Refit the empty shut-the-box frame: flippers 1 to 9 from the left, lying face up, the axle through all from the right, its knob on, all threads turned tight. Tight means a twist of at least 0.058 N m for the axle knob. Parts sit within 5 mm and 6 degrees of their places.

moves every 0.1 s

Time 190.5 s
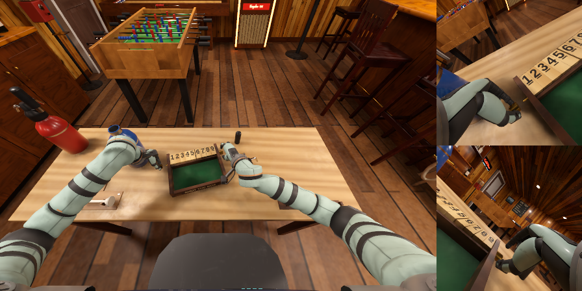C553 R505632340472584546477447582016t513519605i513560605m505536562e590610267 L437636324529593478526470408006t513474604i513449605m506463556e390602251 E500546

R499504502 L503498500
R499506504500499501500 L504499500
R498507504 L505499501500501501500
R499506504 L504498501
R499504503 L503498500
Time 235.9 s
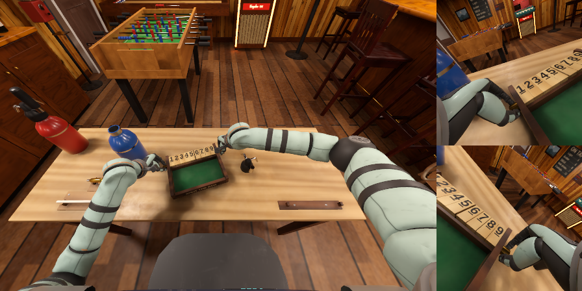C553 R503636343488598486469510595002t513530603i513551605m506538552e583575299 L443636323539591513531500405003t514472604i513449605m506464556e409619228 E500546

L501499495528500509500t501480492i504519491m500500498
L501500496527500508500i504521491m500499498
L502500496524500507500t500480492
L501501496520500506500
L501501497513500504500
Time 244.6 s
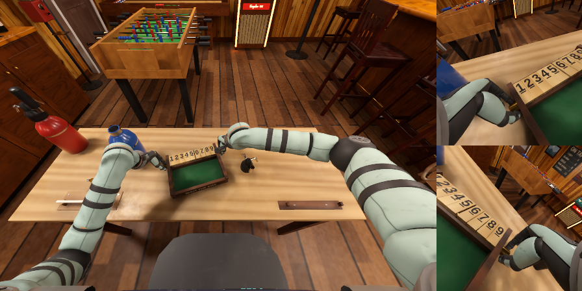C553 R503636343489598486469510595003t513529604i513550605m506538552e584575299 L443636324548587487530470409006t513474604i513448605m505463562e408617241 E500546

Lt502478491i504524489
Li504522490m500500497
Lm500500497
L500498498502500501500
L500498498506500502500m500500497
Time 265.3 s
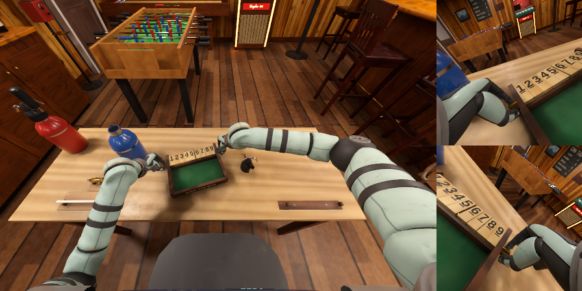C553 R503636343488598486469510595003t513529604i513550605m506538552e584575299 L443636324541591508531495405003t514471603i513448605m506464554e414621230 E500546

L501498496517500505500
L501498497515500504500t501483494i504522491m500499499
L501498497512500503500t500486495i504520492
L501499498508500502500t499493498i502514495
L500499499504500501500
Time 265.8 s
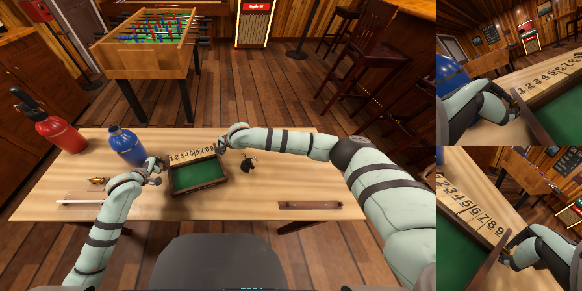C553 R503636343489598486469510595003t513529604i513550605m506538552e584575300 L443636323534589531531521407003t514471604i514447606m506463553e416622219 E500546

L500498499502500501500t499491497i501517494m500499500
Lt499489496i503518493
L500499499
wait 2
L500498499500500500500t499491497i502513495
L500498499499500499500t500497499i501505499
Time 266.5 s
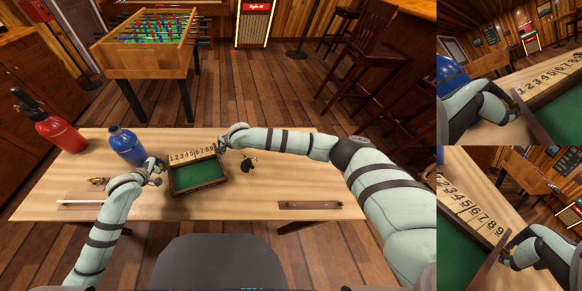C553 R503636343488598486469510595003t513529604i513550605m506538552e583575300 L443636323533589531530521407004t514471603i513447606m506462553e416622219 E500546

L500498500495500498500t500501500i500499500
L500498500491500498500t500501500i500499500
L500498501488500497500t500502500i500498500
L500498501485500495500t500503500i500498500
L499498501483500494500t500506500i500494499m500500501
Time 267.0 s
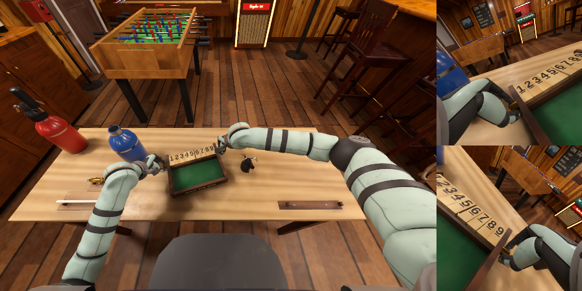C553 R503636343489598486469510595003t513529604i513550605m506538552e583575299 L443636323540591511531498405009t514474604i513444606m506462553e415622227 E500546

L499498502482500495500t499506501i500496500m500501504
L500498502484501496500i500497500m500500505
L500498501486500496500m500500505
L500499500490500497500m499500505
L500499499494500498500t499501500
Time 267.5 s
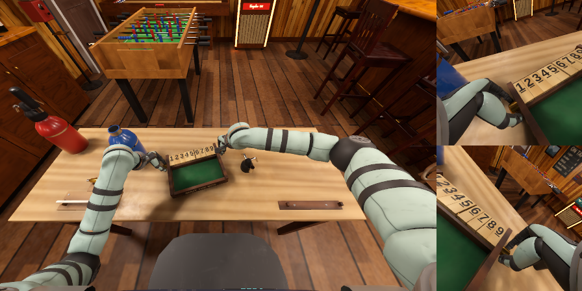C553 R503636343489598486469510595003t513529604i513550605m506538552e584575299 L443636324547587488530472409016t513480605i513440606m505462559e413620240 E500546

L500498499m500501503
Lm500501502
Lm500500501
Li500501500m500500501
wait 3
L500498499t500497500i500504500
Lt500495500i500507500
hold
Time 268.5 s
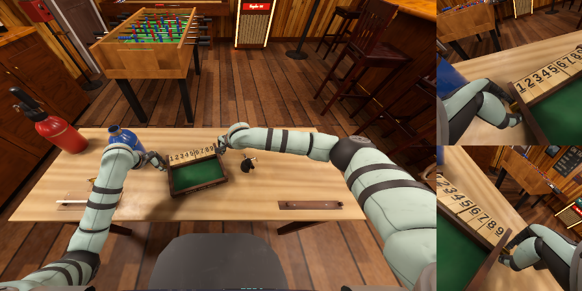C553 R503636343488598486469510595003t513529604i513550605m506538552e584575299 L443636324548587487530470409012t513478604i513444606m505463562e412619241 E500546

Lt500496500i500507500
Lt500496500i500502499
Lt500496500
Lt500497499i501508498
Lt501488496i503517495m500500498
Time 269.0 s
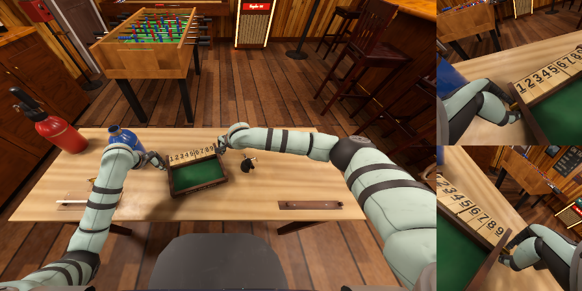C553 R503636343488598486469510595003t513529604i513550605m506538552e584575299 L443636324548587487530470409007t513474605i513448606m505463562e412619241 E500546

Lt502480492i504525490m500500497
Lt503477490i505526488
Lt503476490i504524489m500500497
Lm500500497
hold
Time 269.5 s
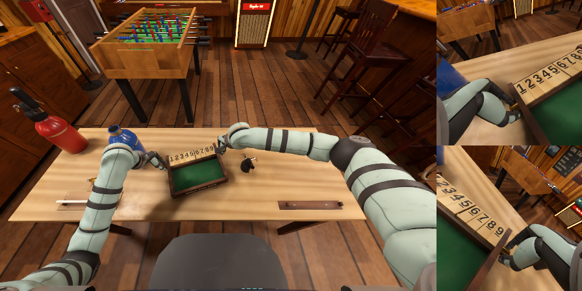C553 R503636343488598486469510595003t513529604i513550605m506538552e583575299 L443636324548587487530470409005t513474604i513450605m505463558e412619241 E500546

L500498499502500501500m500500497
L500498498506500502500t502480492i504521491
L501499497511500503500t501486496i502514495m500500498
L501498497516500505500t501490497i502512496m500500498
L501498496519500506500t501488497i502513496m500500498
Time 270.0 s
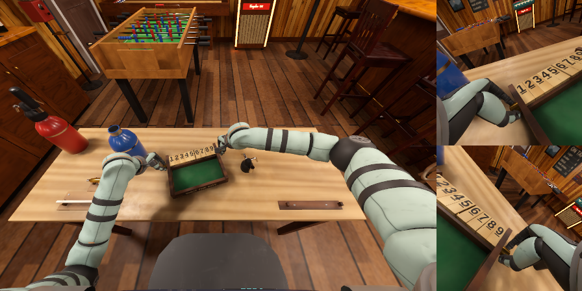C553 R503636343488598486469510595003t513529604i513550605m506538552e584575299 L443636324542591505531491405005t513474604i513450606m506463554e414621233 E500546

L501498496521500507500t501486495i503515494
L501498496523500507500t501484495i503518493m500499498
L501499496523500507500t501482493i504521491m500499499
L501499496520500506500t500481493i504523490
L501499496516500505500t500479492i505525488
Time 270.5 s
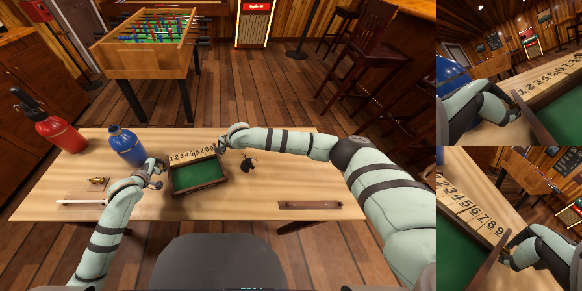C553 R503636343488598486469510595003t513529604i513550605m506538552e583575300 L443636323530587540529531410004t515472603i513449606m506462553e418622216 E500546

L501499498511500503500t499483494i504523490
L501499498506500501500t499483493i505524489
Rt503521491i505476488
Lt499481492i505527487
Lt499481493
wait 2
L500498500t499490497i502514495
L500498500499500500500t500500499i500500501
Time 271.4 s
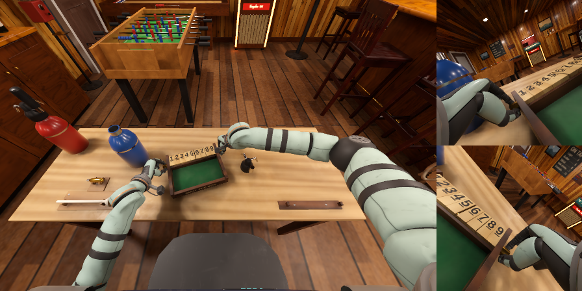C553 R503636343488598486469510595003t513529604i513550605m506538552e583575300 L443636323529584546528538412004t515472603i513449606m506462553e419621212 E500546

L500498500494500498500t500501500i500499500
L500498501489500496500t500502500i500499500
L499498502483500495500t500502500i500499499
L499498502478500494500t500503500i500498499
L499498502476500493500t499508501i500492499m500502503
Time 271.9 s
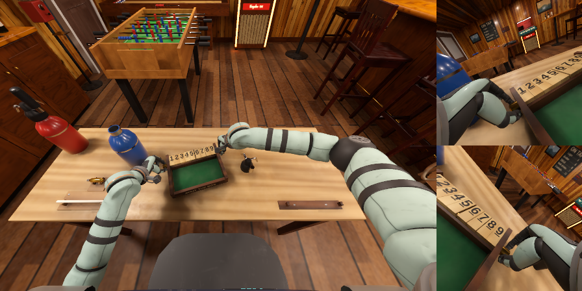C553 R503636343489598486469510595003t513529604i513550605m506538552e583575300 L443636324536590523531512406008t515475603i513446606m506462553e416622223 E500546

L500498502477500493500t498509501i500494499m500501503
L500498502479500493500t498505501i500496499m500501506
L499497501481500494500t498501501m500501506
L499498500486500497500i500501500m500500505
L500498500492500498500m500500504
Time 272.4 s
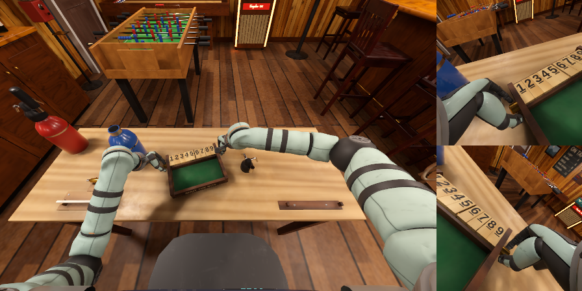C553 R503636343489598486469510595003t513528604i513550605m506538552e584575299 L443636324547588490530473408016t513481605i513440605m506464560e414620239 E500546

hold
hold
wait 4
L500499499
Lt500496500i500503500
L500499498t500494500i500505500
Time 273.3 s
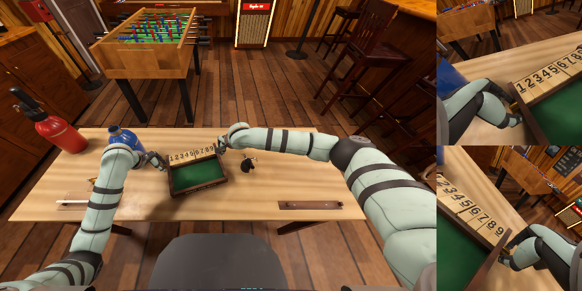C553 R503636343489598486469510595003t513529604i513550605m506538552e584575299 L443636324548587488530471409015t513480605i513441605m506464562e414620240 E500546

Lt500494500i500505500
Lt500494500i500505500
Lt500494500i500505500
Lt500494500i500501500
Lt500495498i501506498
Lt501486495i502515495m500500498
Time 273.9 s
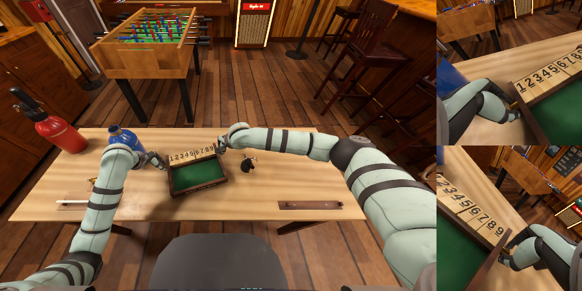C553 R503636343489598486469510595003t513529604i513550605m506538552e584575299 L443636324548587488530471409005t513473605i513446606m506464562e414620240 E500546

Lt502479491i504523491m500500497
Lt503477490i505524490
Lt503477490i505524490m500500497
Lm500500497
hold
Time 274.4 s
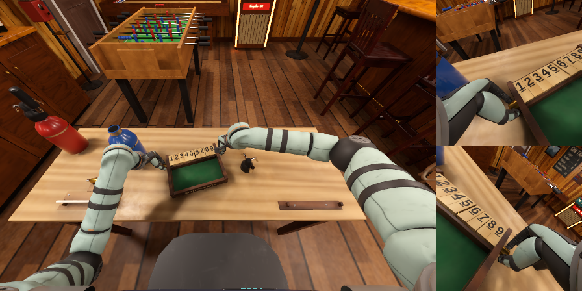C553 R503636343488598486469510595003t514528604i513550605m506538552e584575299 L443636323548587488530471409002t513470604i513448605m506464559e414620240 E500546

L500497499502500501500m500500497
L500497499504500501500
L501497498507500502500
L501497497510500504500i505524489m500500498
L501497497513500504500
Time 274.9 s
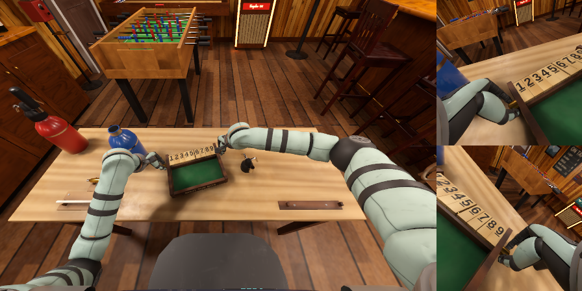C553 R503636343489598486469510595003t514528604i513550605m506538552e584575299 L443636323545589496531481407002t514470604i513448605m506463555e415621236 E500546

L501497497515500504500
L501498496516500505500t501479491m500499499
L501498496515500505500
L501497497513500504500
L501497498511500503500
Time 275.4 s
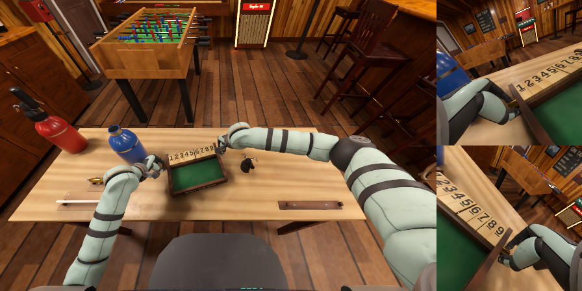C553 R503636343488598486469510595003t514528604i513550605m506538552e584575299 L443636323537591521531509405002t514469604i513447605m506463553e417622223 E500546

L501498498508500502500
L500498498504500501500
hold
Lt500486495i503515494m500499499
Lt500494498i501505499
